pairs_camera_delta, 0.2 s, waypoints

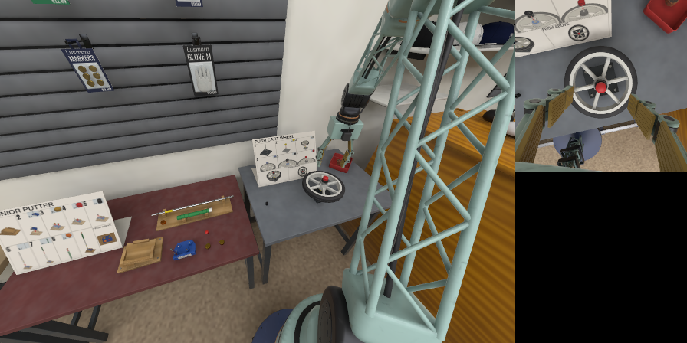R 384 -45 897, 0 75 66, 100 5 -6, 110. Camera 798, 0 -75 -66

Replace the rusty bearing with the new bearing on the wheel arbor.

position x=+0 y=-13 z=-10 rotation rx=-0.6 ry=-0.5 rz=-0.4
